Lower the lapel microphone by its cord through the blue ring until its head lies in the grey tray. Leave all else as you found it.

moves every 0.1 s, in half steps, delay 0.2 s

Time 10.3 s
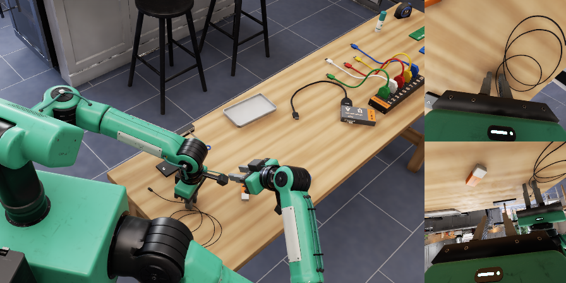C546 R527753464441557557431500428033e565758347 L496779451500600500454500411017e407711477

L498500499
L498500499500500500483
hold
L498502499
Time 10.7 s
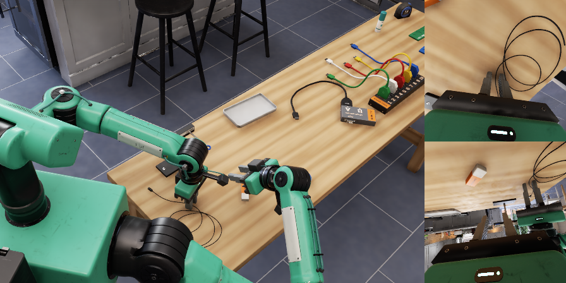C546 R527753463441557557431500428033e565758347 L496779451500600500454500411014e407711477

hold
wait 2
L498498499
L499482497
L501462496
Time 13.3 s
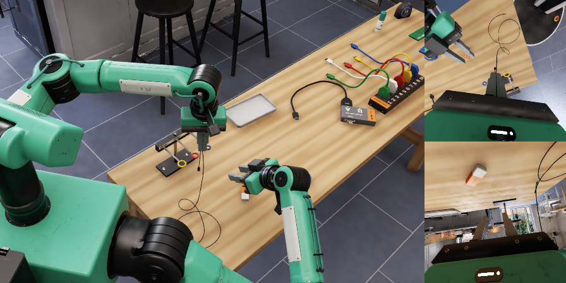C546 R527753463441557557431500428033e565758347 L503723459500600500400500497000e411680472

L503466522501538498500e504468487
L500474525503536499500e503478490
L495484528500534500500e503496497
L494492532500536500500
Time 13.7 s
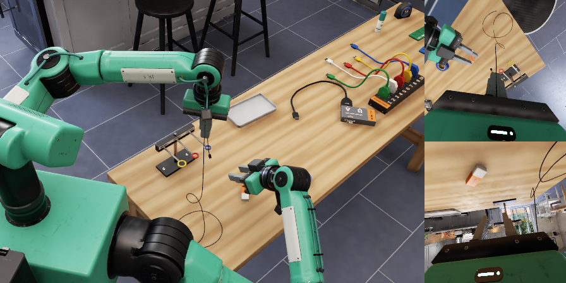C546 R527753463441557557431500428033e565758347 L504716464500600500403500524000e411674470

L492498533500536500500
L492498533501536498500
L492500531501536498500
L492500531502534501500
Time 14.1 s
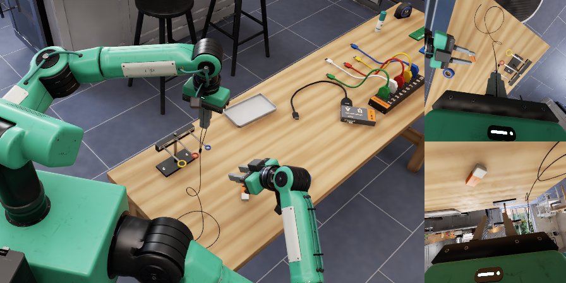C546 R527753464441557557431500428033e565758347 L503715471500600500413500549000e411675471

L494500525502528501500
L494498519500522500500
L494498513500516500500
L496498507
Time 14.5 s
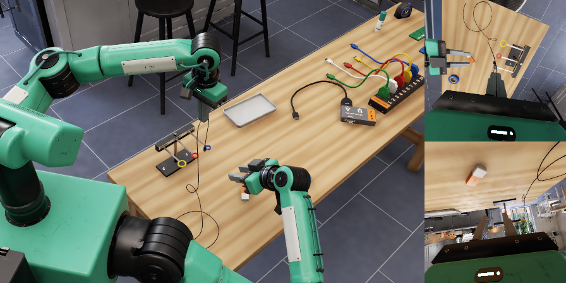C546 R527753463441557557431500428033e565758347 L502715477500600500425500567000e410676471

hold
L498498499500502500500
hold
L497498497
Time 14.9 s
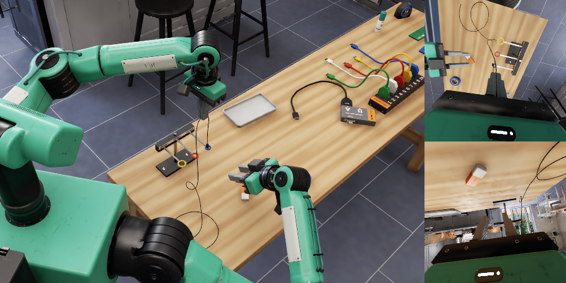C546 R527753463441557557431500428033e565758347 L502715478499600500428500570000e410676471

hold
hold
hold
hold
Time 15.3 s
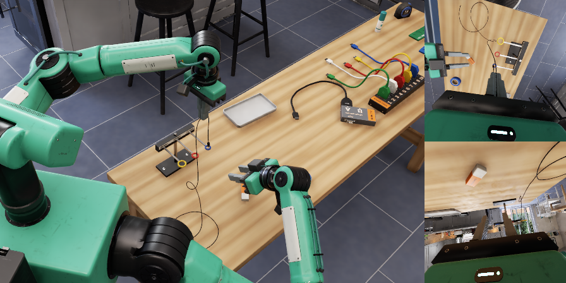C546 R527753463441557557431500428033e565758347 L502715478499600500428500570000e410677471

hold
hold
hold
hold
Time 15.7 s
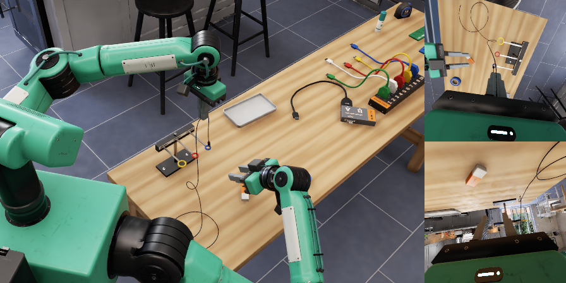C546 R527753463441557557431500428033e565758347 L502715478499600500428500570000e410677471

R496498501 L496500501
R492500506 L492500504
R489502509 L491502503
R486502512 L491502503
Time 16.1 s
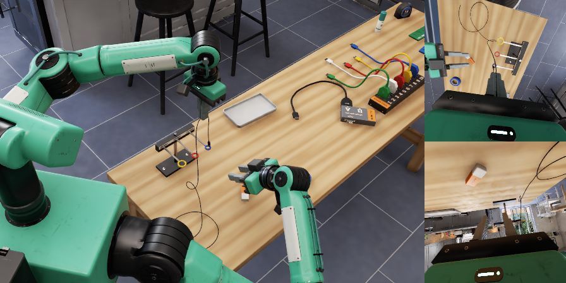C546 R527753464441557557431500428033e565758347 L502715479499600500428500570000e410677472

R485502514 L494502500
R485504514 L496502499
R486504512 L499502497
R484504512 L499502497
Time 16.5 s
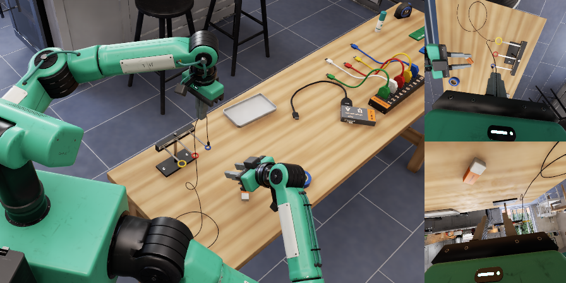C546 R524755467441557557431500428033e566758350 L501716479499600500428500570000e409677473

R483504513 L497502497
R483504513 L497504497
R483506513 L498508499
R483506513 L499510497
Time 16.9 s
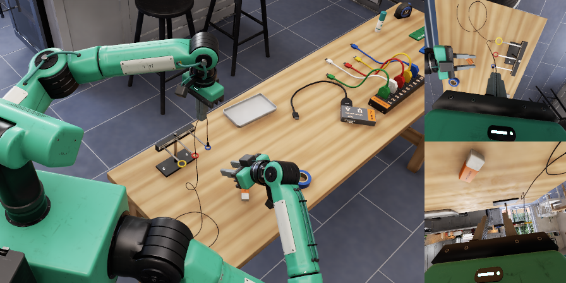C546 R521756470441557557431500428033e567758354 L501717479499600500428500570000e409678473

R483506513 L499514497
R483504513 L497518497
R484504512 L497520497
R484506512 L497522497
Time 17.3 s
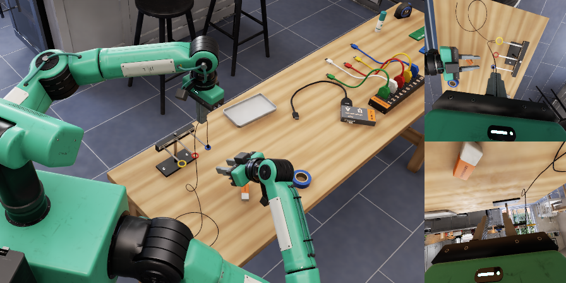C546 R518758473441557557431500428033e567759356 L501720479499600500428500570000e409679473

R484508512 L499526497
R483506513 L498532499
R483506513 L498536499
R484506512 L496538499
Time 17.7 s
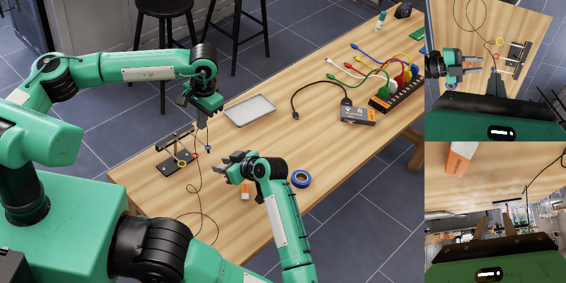C546 R514760477441557557431500428033e566761361 L501727479499600500428500570000e408683474

R487504508 L497538497
R489502507 L497538497
R492500504 L498530499
R493500502 L498522499
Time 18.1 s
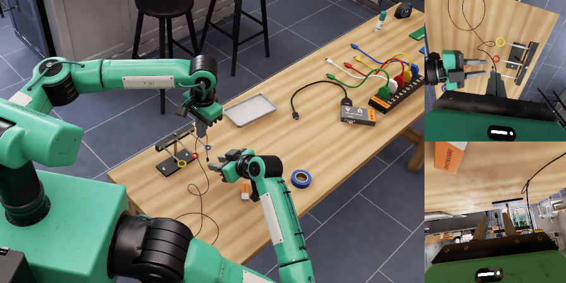C546 R512761479441557557431500428033e565762363 L501734479499600500428500570000e408686475

L497510497
L497502497
hold
hold
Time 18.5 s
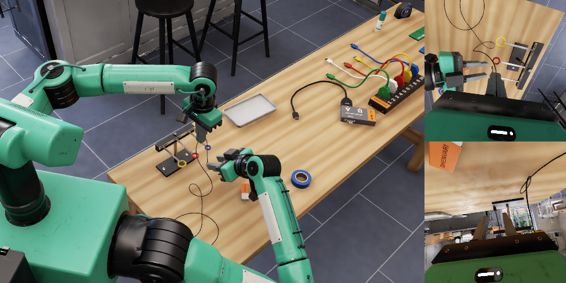C546 R511762480441557557431500428033e565762364 L501739479499600500428500570000e408689476

R487496506500500500495
R478494516500500500490
R472492521
R473492519
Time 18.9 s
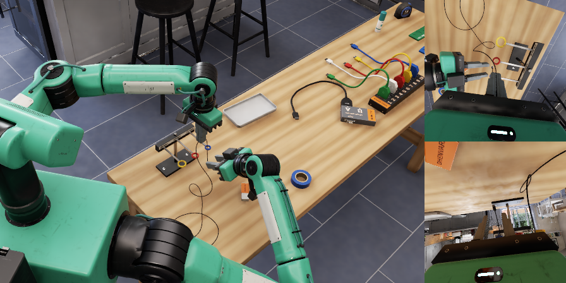C546 R509761481441557557431500428023e564763367 L501739479499600500428500570000e408689476

R477494512
R486496506
hold
hold
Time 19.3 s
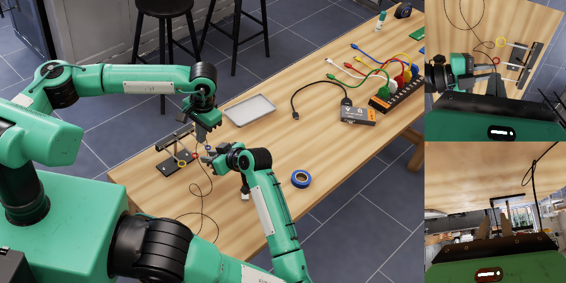C546 R505760485441557557431500428023e563764372 L501739479499600500428500570000e408689476

R498498499500500500477
hold
hold
R499498497
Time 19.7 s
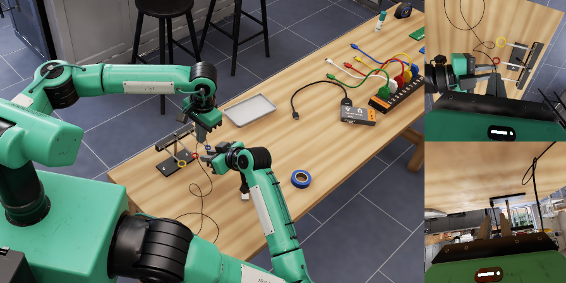C546 R505760485441557557431500428001e563764372 L501739479499600500428500570000e408689476

L496498499501500498520
hold
hold
hold
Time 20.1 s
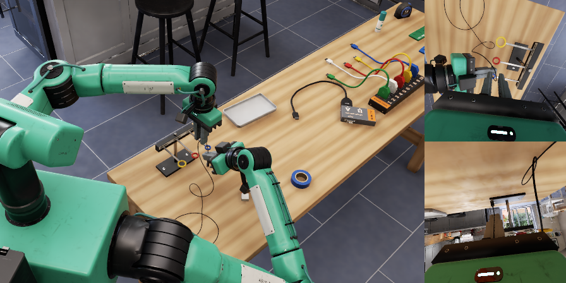C546 R505760485441557557431500428000e563764372 L501739479500600500429500570020e407689476

R501498498 L499494497
R514498494498500499500 L499478497
R532496493497502497500 L496460499
R543492510496506494500 L484444497
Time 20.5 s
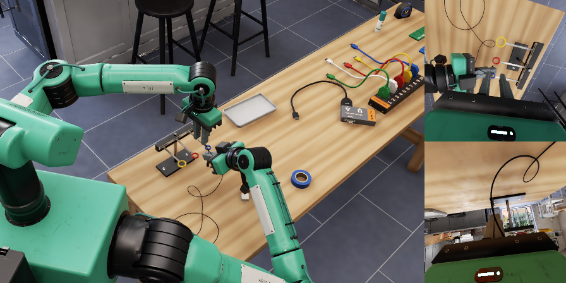C546 R506760485441558556431499428000e563764371 L501737479500600500428500570020e407688476

R545490536492508493500 L470440495
R544486560490510493500 L445446495
R539484575488512492500 L424460495
R535484581487514489500 L412466493
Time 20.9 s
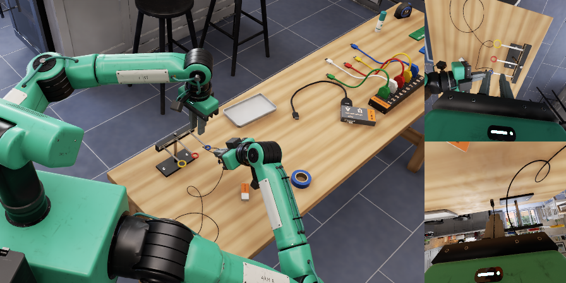C546 R516759491446563556427499432000e566760378 L495726479500600500428500570020e402682478

R535486582488514490500 L408468492
R532490584490512491500 L409470490499500502500
R526494588490512491500 L411470490
R523496587490512491500 L417472490
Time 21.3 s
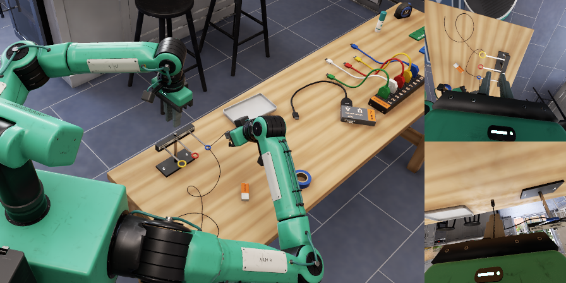C546 R525757509456571554421498439000e564756397 L477719478500600500428500570020e384679483

R524498590488512492500 L423474492
R524498590488510492500 L443480494e449486503
R524498590490510491500 L464488495e465478497
R523498585492512491500 L485496495
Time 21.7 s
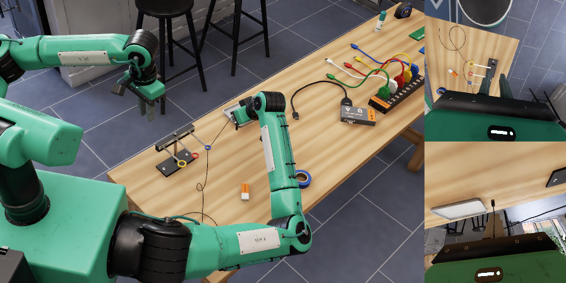C546 R530757526463577551417497445000e559752411 L463714477500600500428500570020e373678485

R523502585492512491500 L495498496
R521512584492510491500
R519522584492508493500 L496498499
R519526579494508494500
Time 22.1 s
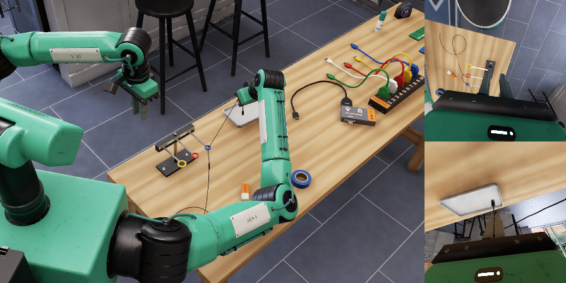C546 R536758547472583548412498452000e548742433 L460714476500600500428500570020e368674484

R517526571496508494500
R512518548497506495500
R505512525
R498518499499504497500
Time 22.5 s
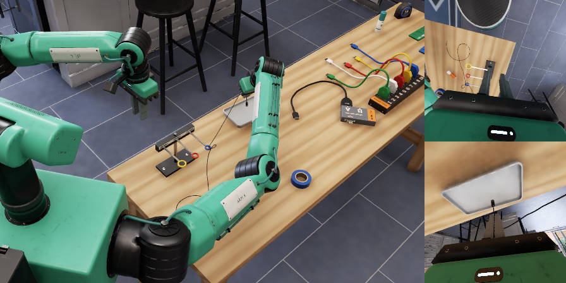C546 R540764562477586545410499456000e537732447 L460714476500600500428500570020e368674484

R493528483497504497500
R489532475
R486528472499502497500
R486522472
